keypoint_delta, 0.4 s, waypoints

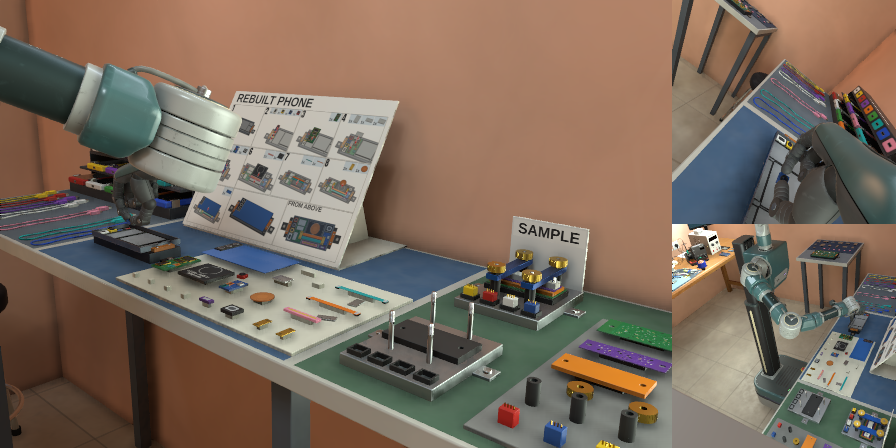R -345 275 1068, -15 98 10, -73 -17 66, 2, tips 18 33 107, 18 57 108, 7 45 64, -10 41 58, -22 41 53. Base. Camera 332, 0 25 97, 100 -1 0

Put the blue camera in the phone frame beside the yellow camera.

R461518573482496517489494510t501505498i501497498m500500500r500500500l500500500 B500500500
